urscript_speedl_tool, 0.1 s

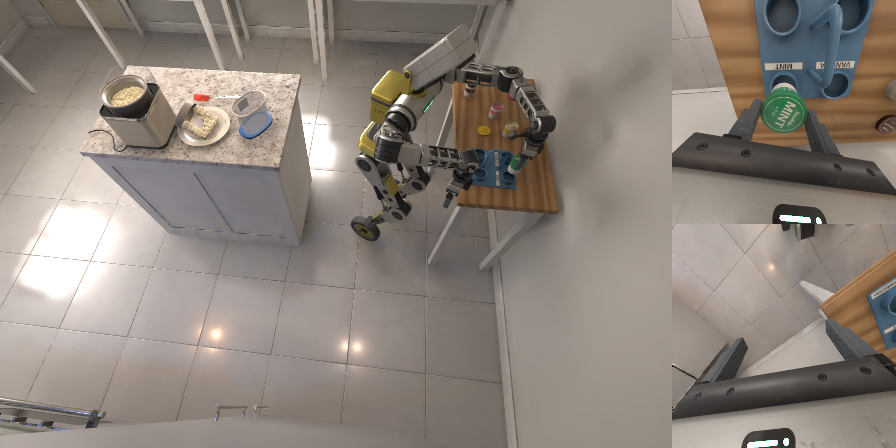R 416 1191 742, 0 100 0, 56 0 83, 110. L 726 1218 918, 0 100 0, 41 1 91, 60. Base. Camera 2204, -3 89 46, 100 4 0

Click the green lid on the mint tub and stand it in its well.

speedl(in_tool([0.000, 0.000, 0.000, 0.00, 0.00, 0.00]), a=5) # right
rq_move(0) # right
speedl(in_tool([-0.007, 0.000, 0.052, 0.00, 0.00, 0.00]), a=5) # left
rq_move(149) # left
set_base([0.000, 0.000, 0.00])
